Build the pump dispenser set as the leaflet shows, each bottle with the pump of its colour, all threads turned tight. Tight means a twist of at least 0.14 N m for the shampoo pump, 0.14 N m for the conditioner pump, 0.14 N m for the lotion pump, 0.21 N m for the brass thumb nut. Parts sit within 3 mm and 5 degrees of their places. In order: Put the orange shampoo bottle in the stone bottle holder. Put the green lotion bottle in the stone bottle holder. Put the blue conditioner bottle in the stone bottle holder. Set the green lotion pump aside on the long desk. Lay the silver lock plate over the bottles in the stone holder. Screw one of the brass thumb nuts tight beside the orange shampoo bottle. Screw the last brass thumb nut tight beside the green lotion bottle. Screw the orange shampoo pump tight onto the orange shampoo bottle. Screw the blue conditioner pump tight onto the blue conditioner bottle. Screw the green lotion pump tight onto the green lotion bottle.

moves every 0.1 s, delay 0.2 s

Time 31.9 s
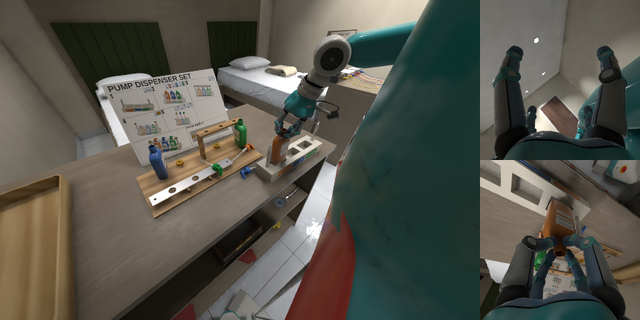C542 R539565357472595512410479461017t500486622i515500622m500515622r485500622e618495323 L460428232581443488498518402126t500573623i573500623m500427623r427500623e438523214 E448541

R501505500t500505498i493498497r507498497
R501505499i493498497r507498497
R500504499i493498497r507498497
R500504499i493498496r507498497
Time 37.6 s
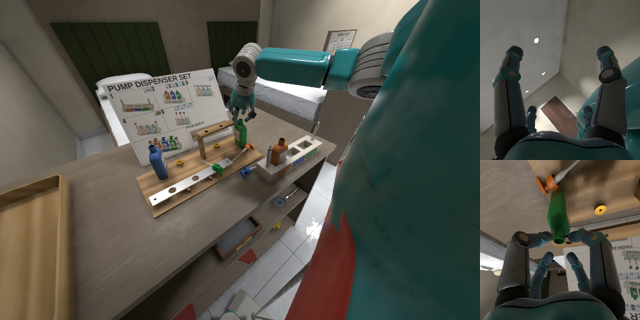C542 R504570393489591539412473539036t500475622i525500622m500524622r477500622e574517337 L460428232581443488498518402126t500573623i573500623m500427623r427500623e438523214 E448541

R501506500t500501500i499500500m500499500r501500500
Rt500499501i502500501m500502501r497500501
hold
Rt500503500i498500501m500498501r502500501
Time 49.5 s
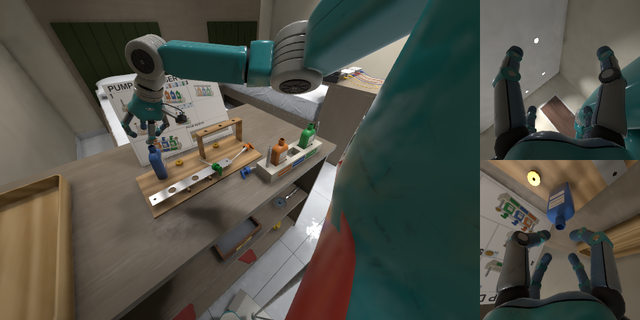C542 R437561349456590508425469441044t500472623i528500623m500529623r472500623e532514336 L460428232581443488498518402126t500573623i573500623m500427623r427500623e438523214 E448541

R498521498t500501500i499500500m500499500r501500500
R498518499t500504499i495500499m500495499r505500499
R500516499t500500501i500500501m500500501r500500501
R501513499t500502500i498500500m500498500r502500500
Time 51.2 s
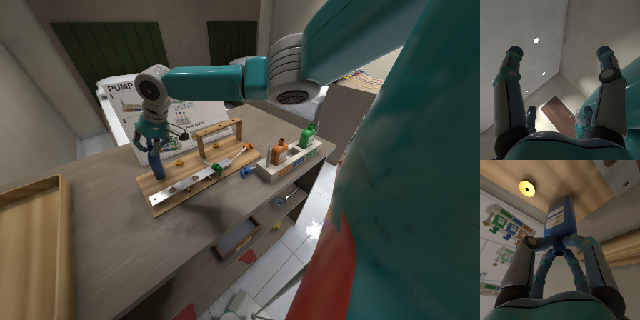C542 R436574348456590508425468442018t500484623i515500622m500515623r484500623e530517332 L460428232581443488498518402126t500573623i573500623m500427623r427500623e438523214 E448541

Rt500504498i496500498m500495498r506500497
hold
hold
R502488500500501500500
R503474500499502499500
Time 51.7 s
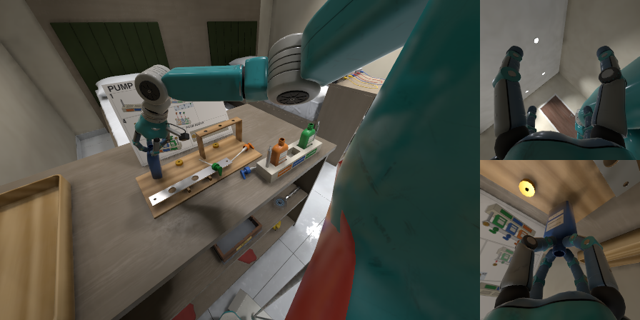C542 R436574348456589508425468441016t500485622i514500622m500514622r484500622e530518332 L460428232581443488498518402126t500573623i573500623m500427623r427500623e438523214 E448541

R507460501499505499500
R512451502498508498500
R522449505497511497500
R533455507497513497500t500506497i494499497m499494497r508499496
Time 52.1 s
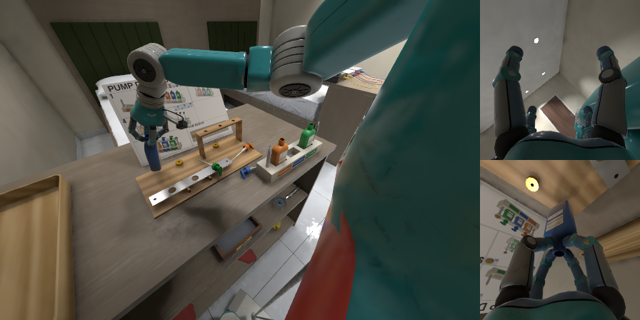C542 R438562349458590509422469446016t500485622i514500622m500514622r484500622e532515335 L460428232581443488498518402126t500573623i573500623m500427623r427500623e438523214 E448541

R545471510497515497500t500507497i493499497m499492497r509499496
R554486513497517497500t500508496i491499496m499491496r510499495
R558495514497517497500i491499496r510499495
R558498513497517497500i492499496r510499495
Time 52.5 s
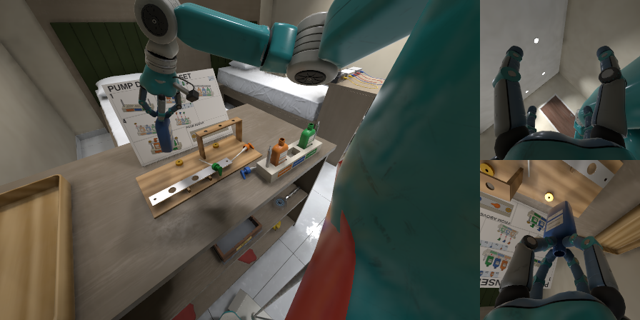C542 R454547353464592513411470465016t500485622i514500622m500514622r485500622e542511342 L460428232581443488498518402126t500573623i573500623m500427623r427500623e438523214 E448541

R557499514497517497500i492499496r510499495
R557499514498517497500t500506497i494499497m499493496r508499496
R558499514499517497500t500505498i495499498m499494497r507499497e545497495
R559499514499517497500i496499499m499495498r506499498
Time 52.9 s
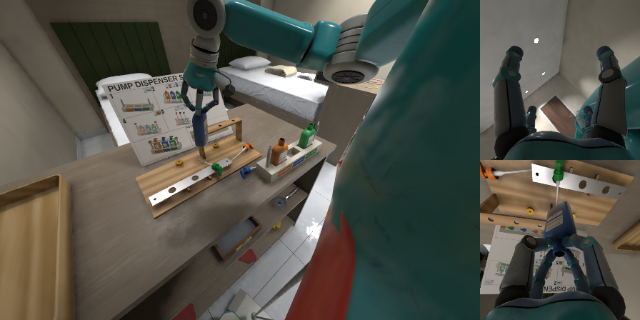C542 R478546359472594517404473490016t500485622i514500622m500514622r485500622e562511343 L460428232581443488498518402126t500573623i573500623m500427623r427500623e438523214 E448541

R558498514499517498500i496499498m499495498r507499498
R558498514499517498500i495499498m499495498r507499498
R557499513500517498500i495499498m499495498r507499497
R557499513500517498500i495499498m499495498r507499497
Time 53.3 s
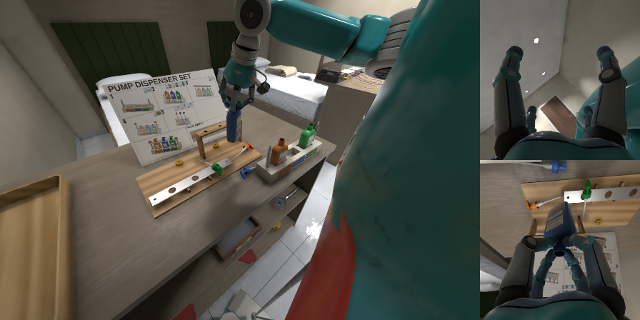C542 R503547366480596522404477515016t500485622i514500622m500515622r485500622e582509341 L460429232581443488498518402126t500573623i573500623m500427623r427500623e438523214 E448541

R558499514501517498500i495499498m499495498r507499497
R558499514501517498500i495499498m499495498r507499497e538489480
R557502512501517499500i495499498m499494498r507499497
R556507508501516499500i495499498m499494498r507499497
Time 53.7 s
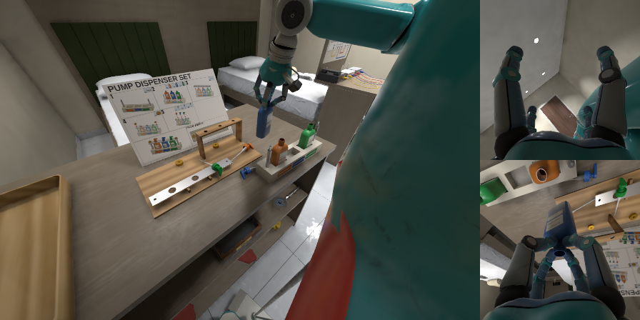C542 R528547372489596526410479539016t500485622i515500622m500515622r485500622e600502335 L460429232581443488498518402126t500573623i573500623m500427623r427500623e438523214 E448541

R548519498502511499500i495499498m499494498r507499497
R537530489501507499500i495499497m499494497r507499496
R523530486i495499497m499494497r507499496
R512522488i495499497m499495497r507499497
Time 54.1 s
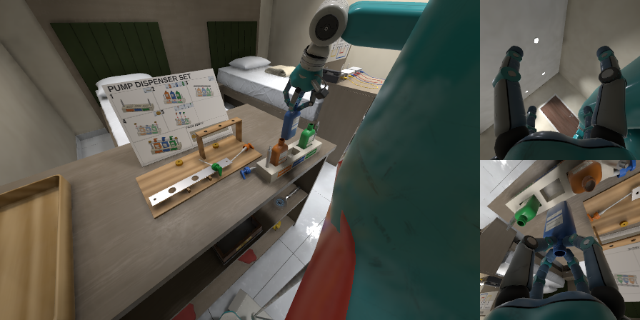C542 R550553374495595529419479555016t500485622i515500622m500515623r485500622e614500324 L460428232581443488498518402126t500573623i573500623m500427623r427500623e438523214 E448541

R506513492i495498498m499495497r507499497
R502505497i495498498m499495497r507498497
Ri495498498m499495498r507498497
Ri495498498m499495498r507498497
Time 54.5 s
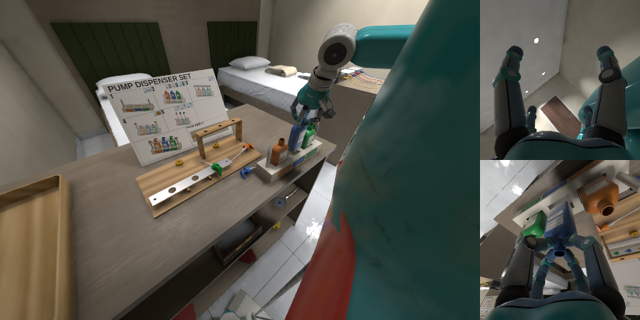C542 R555561369496596529420479557016t500485622i514500622m500515622r485500622e619503316 L460428232581443488498518402126t500573623i573500623m500427623r427500623e438523214 E448541

Ri495498498m499495498r507498497
Ri495498498m499495498r507498497
Ri495498498m499495498r507498497
R500501500499501500500i495498498m499495498r507498497
R499503500498502500500i495498498m499495498r507498497
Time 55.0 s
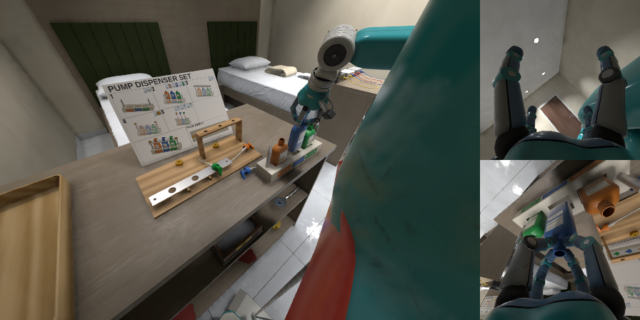C542 R555562370496596529420479557016t500485622i514500622m500515622r485500622e619503316 L460428232581443488498518402126t500573623i573500623m500427623r427500623e438523214 E448541

R498504500497503499500i495498498m499495498r507498497
R498504500t500506497i495498498m499495498r507498497
R499503500499501500500i495498498m499495498r507498497
R500503500i495498498m499495498r507498497
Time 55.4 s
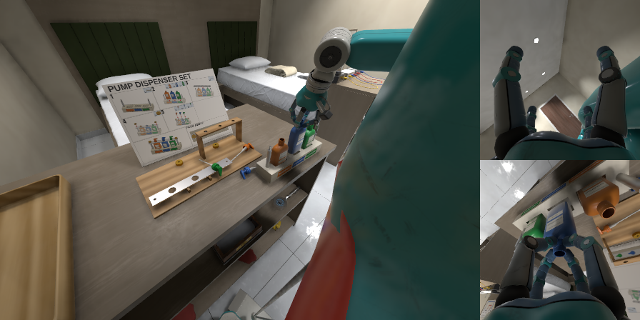C542 R555563370498596526422482560016t500485622i514500622m500515622r485500622e617504317 L460428232581443488498518402126t500573623i573500623m500427623r427500623e438523214 E448541

R500504500i495498498m499495498r507498497
R500504500i495498498m499495498r507498497
R500504500i495498498m499495498r507498497
R500505500i495498498m499495498r507498497
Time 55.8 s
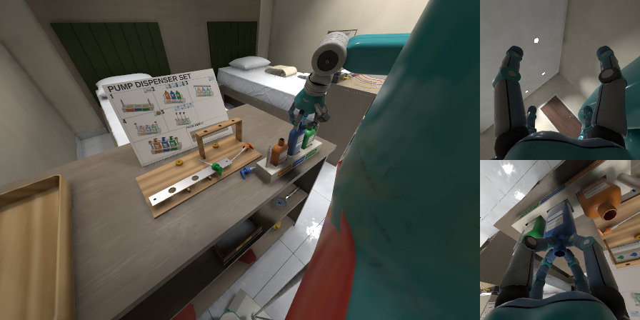C542 R554566370498597526422482560016t500485622i514500622m500515622r485500622e616505317 L460428232581443488498518402126t500573623i573500623m500427623r427500623e438523214 E448541

R501505499i495498498m499495498r507498497
R501504499i495498498m499495498r507498497
R500505499i495498498m499495498r507498497
R500505500i495498498m499495498r507498497
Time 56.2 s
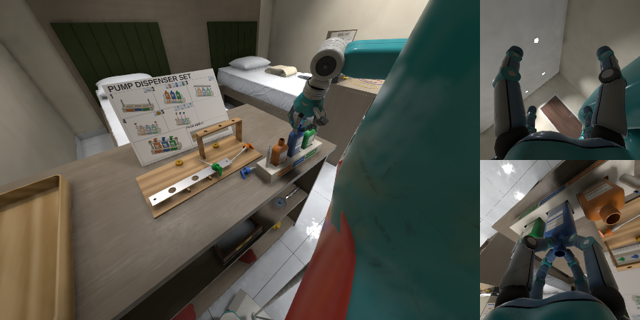C542 R554568370498597526422482560016t500485622i514500622m500515622r485500622e616507317 L460428232581443488498518402126t500573623i573500623m500427623r427500623e438523214 E448541

R500504500i495498497m499495498r507498497
R501504500i495498497m499495498r507498497
R501505500i495498498m499495498r507498497
R500505500i496498498m499495498r507498497
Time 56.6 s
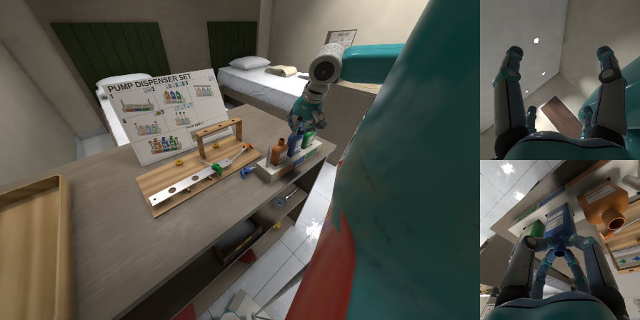C542 R554570370498597526422482560016t500485622i514500622m500515622r485500622e615508317 L460428232581443488498518402126t500573623i573500623m500427623r427500623e438523214 E448541

R500504499i495498498m499495498r507498497
R500504499i495498498m499495498r507498497
R501504500i495498498m499495498r507498497
R500504500i495498498m499495498r507498497
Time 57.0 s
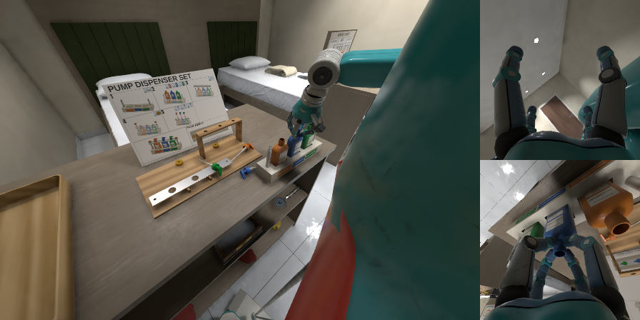C542 R554573370498597526422482560016t500485622i514500622m500515622r485500622e615509316 L460428232581443488498518402126t500573623i573500623m500427623r427500623e438523214 E448541

R500502500i495498498m499495498r507498497
Ri495498498m498494498r508498497
R500499500t500507496i493498497m498492497r510498496
Ri493498497m498492497r510498496
Ri493498497m498492497r510498496
Ri493498497m498492497r509498496
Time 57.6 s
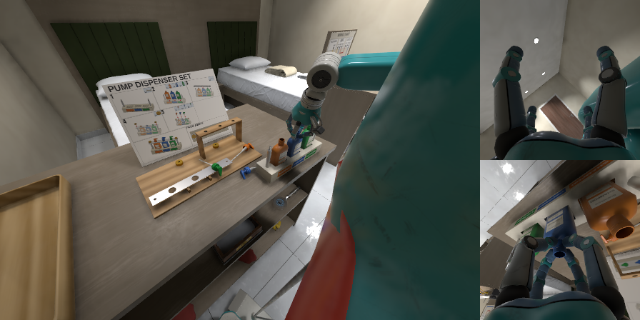C542 R554574370498597526422482560016t500486622i514500622m500515622r485500622e614510316 L460428232581443488498518402126t500573623i573500623m500427623r427500623e438523214 E448541

Ri493498497m498492497r509498496
Ri493498497m498492496r509498495
Rt500504498i496499498m499495498r506499497
Rt500501500i499500500m500499500r501500500
Rt500499500i501500500m500501500r499500500
Rt500498500i503500500m500503500r498500500
Rt500497500i504500500m500504500r497500500
Rt500494500i507500500m500507500r493500500
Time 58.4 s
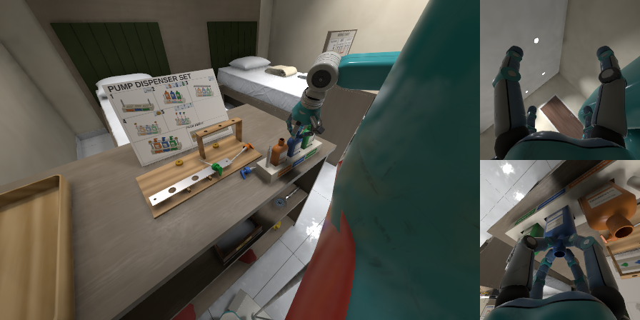C542 R554574370498597526422482560018t500485622i515500622m500516623r484500623e614510316 L460428232581443488498518402126t500573623i573500623m500427623r427500623e438523214 E448541

Rt500494500i507500500m500507500
Rt500495501i506500501
Rt500497501
Rt500498501r498500501
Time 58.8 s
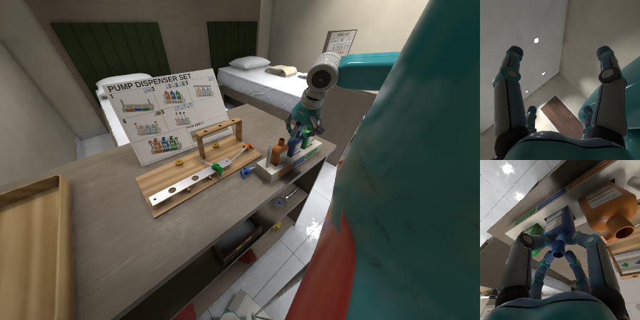C542 R554574370498597526422482560029t500479622i521500622m500521623r478500622e614510316 L460428232581443488498518402126t500573623i573500623m500427623r427500623e438523214 E448541

hold
hold
R500488499
R498477499500499500500t500498500i503500500m500503500r498500500
R491466497499496499500
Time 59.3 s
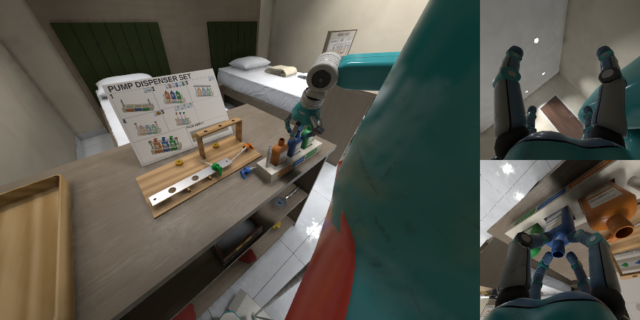C542 R554574370498597526422482560035t500476623i524500623m500524623r475500623e614510316 L460428232581443488498518402126t500573623i573500623m500427623r427500623e438523214 E448541

R482461495497493498500t500498500
R467466492496490497500
R454478489495487496500
R448489487494485496500
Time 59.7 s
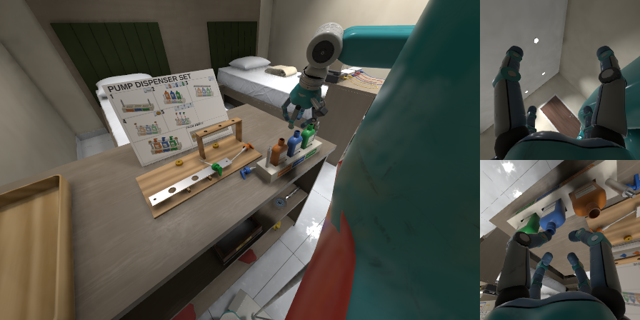C541 R548560368498597523417485554040t500474623i527500623m500527623r473500623e614504321 L460428232581443488498518402126t500573623i573500623m500427623r427500623e438523214 E448541

R447496486494485496500
R446499486494485497500
R445499486494485497500
R445499486494485498500
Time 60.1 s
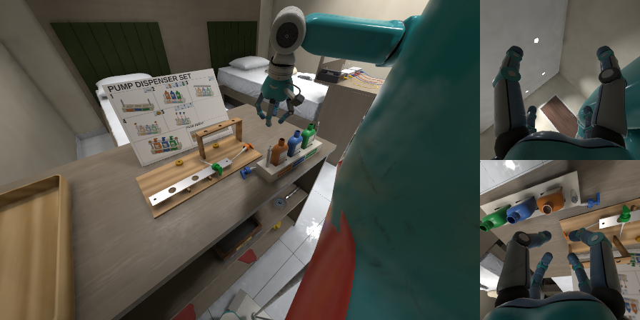C542 R526556362500599515407494536040t500473623i527500623m500527623r473500623e599506333 L460428232581443488498518402126t500573623i573500623m500427623r427500623e438523214 E448541

R445500486494485498500
R447505486494485498500
R449512486494485499500
R457525489495487500500
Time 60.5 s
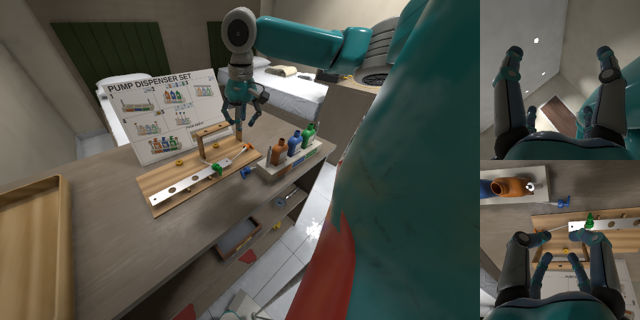C542 R503557356501600507401500514040t500473623i527500623m500527623r473500623e576511341 L460428232581443488498518402126t500573623i573500623m500427623r427500623e438523214 E448541

R465536491496490500500
R477543494497493500500
R486543496499496500500
R495536498
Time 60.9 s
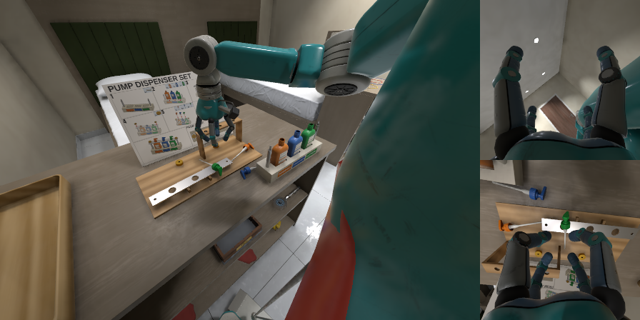C542 R485569352502600499400502497040t500473623i527500623m500527623r473500623e557516340 L460428232581443488498518402126t500573623i573500623m500427623r427500623e438523214 E448541

R499526499500499501500
R501514499
R501505499
hold
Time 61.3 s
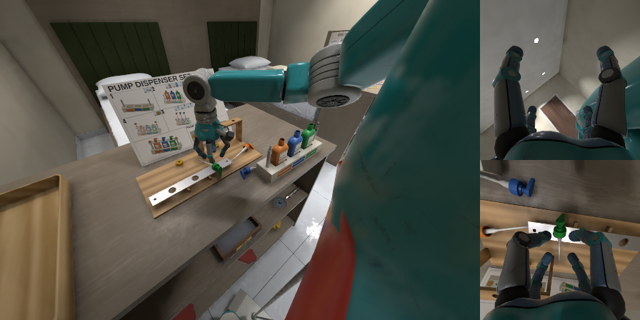C542 R482584351502600498400502494040t500473623i527500623m500527623r473500623e552521336 L460428232581443488498518402126t500573623i573500623m500427623r427500623e438523214 E448541

hold
hold
R501506500501502500500t500502500i498500500m500498500r504500499
R501514500501503501500t500506498i492500498m500492498r509500497
R501517499t500502499i498500499m500498499r503500499
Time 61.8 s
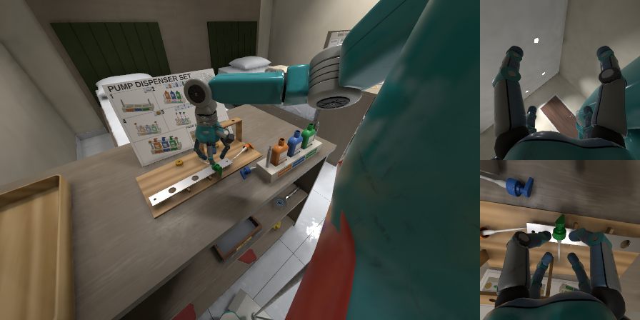C542 R482584351502600499400501494040t500473623i527500623m500527623r473500623e552521335 L460428232581443488498518402126t500573623i573500623m500427623r427500623e438523214 E448541

R500515499t500499501i501500501m500501501r498500501
R500513500t500497501
R501512500m500502501
R501509499
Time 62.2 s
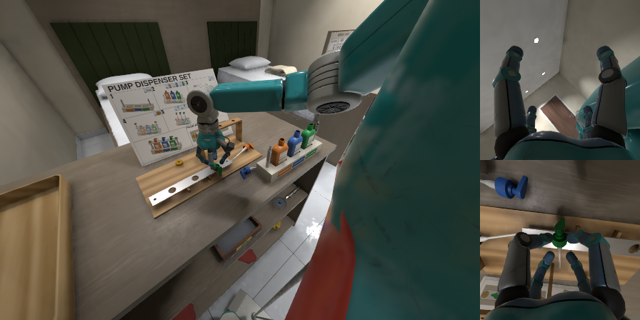C542 R482591351501600499400501496034t500476622i524500622m500524622r478500622e551523333 L460428232581443488498518402126t500573623i573500623m500427623r427500623e438523214 E448541

R501507499r499500500
hold
hold
hold
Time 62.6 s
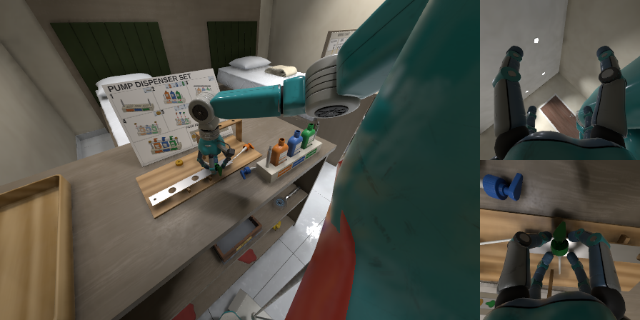C542 R483596351501600499400501496038t500474623i526500623m500526623r475500623e550525332 L460428232581443488498518402126t500573623i573500623m500427623r427500623e438523214 E448541

Rt500508500i491500500m500492500r509500500
Rt500512500i487500500m500488500r512500500
Rt500512500i488500500m500488500r512500500
Rt500503498i494500497m500494497r506500497
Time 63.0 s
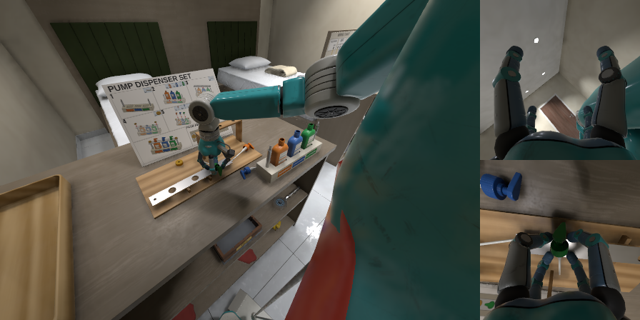C542 R483596351501600499400501496031t500478623i522500624m500522623r478500624e550524332 L460428232581443488498518402126t500573623i573500623m500427623r427500623e438523214 E448541

Rt500507495i487500492m500489493r512500492
Rt500512492i481500488m500482489r519500488
Ri481500489r517500491
Rm500485492r515500492
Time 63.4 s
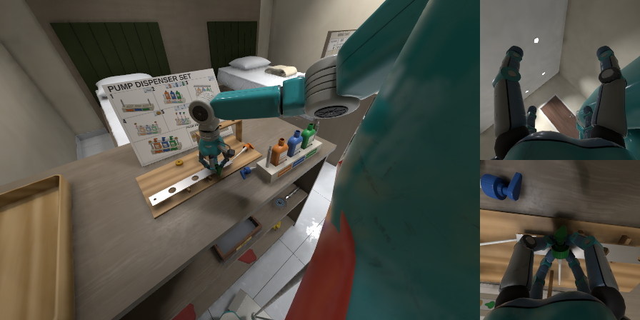C542 R483596351501600499400501496020t500483623i517500623m500516622r484500622e550524332 L460428232581443488498518402126t500573623i573500623m500427623r427500623e438523214 E448541

hold
hold
R500488498
R500476495499499500500
R500469484494493501500
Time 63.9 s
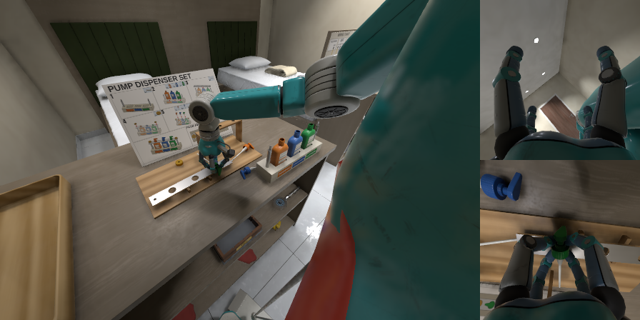C542 R483596351501600499400501496019t500483622i517500623m500516622r485500622e550524332 L460428232581443488498518402126t500573623i573500623m500427623r427500623e438523214 E448541

R499469471489487502500
R499478460484482504500
R498489454480478506500t500512494i482499490m501486493r515499493
R498498452479476508500i482499490m501486493r515499493
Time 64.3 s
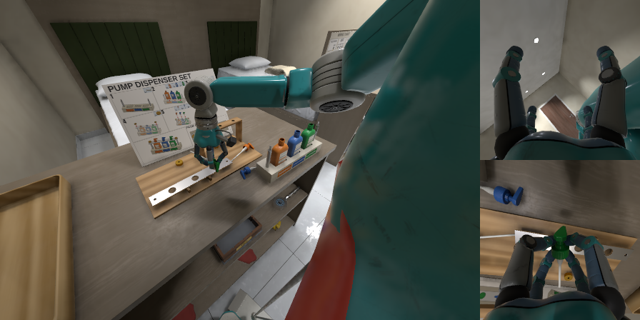C542 R482584342499599488401497483019t500483622i517500623m500516622r485500622e553523334 L460428232581443488498518402126t500573623i573500623m500427623r427500623e438523214 E448541

R498503451479477509500i482499490m501486493r515499493
R499515451481479510500i482499490m501486493r515499493
R499525455484483510500i482498490m501486493r515498492
R499530464488488507500i482498490m501486493r515498492
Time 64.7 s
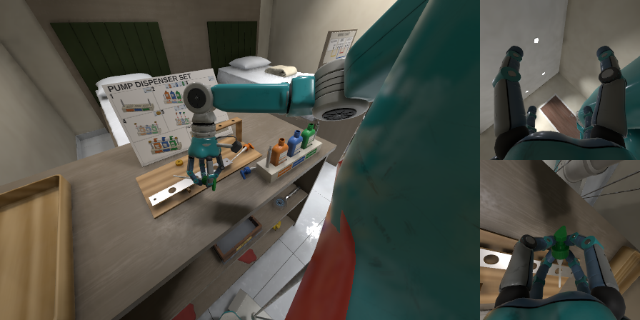C542 R481584321497591459414477455019t500483622i516500623m500516622r485500622e554525331 L460428232581443488498518402126t500573623i573500623m500427623r427500623e438523214 E448541

R499529475493493504500i482498490m501486493r515498492
R500525484497496503500i482498490m501486493r515498492
R501518491499498502500i482498489m501486493r515498492
R501509496i482498489m501486493r515498492
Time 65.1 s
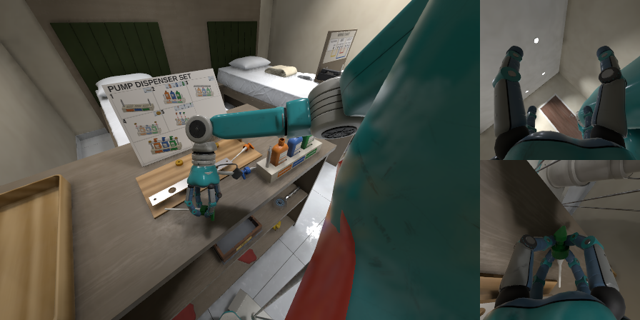C542 R481596306497583444425461447019t500483622i516500623m500516622r485500622e552532324 L460428232581443488498518402126t500573623i573500623m500427623r427500623e438523214 E448541

Ri482498490m501486493r515498492
Ri482498490m501486493r515498492
Ri482498490m501486493r515498492
Rt500512493i482498490m502486493r515497492
R501500500i482497490m502486493r515497492
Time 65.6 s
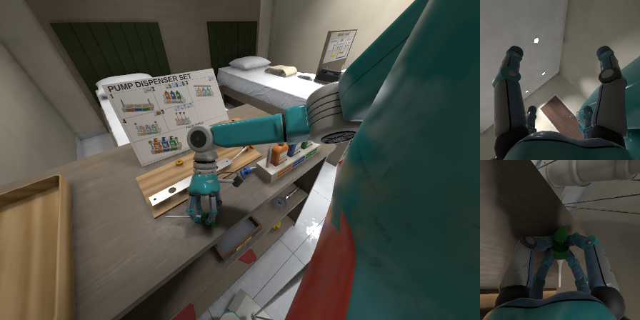C542 R481600305496583444426460446019t500483622i516500622m500516622r485500622e551533322 L460428232581443488498518402126t500573623i573500623m500427623r427500623e438523214 E448541

R501502500i482497490m502486493r515497492
R500503500i482497490m502486493r515497492
R500503499i482497490m502486493r515497492
R500503499i482497490m502486493r515497492
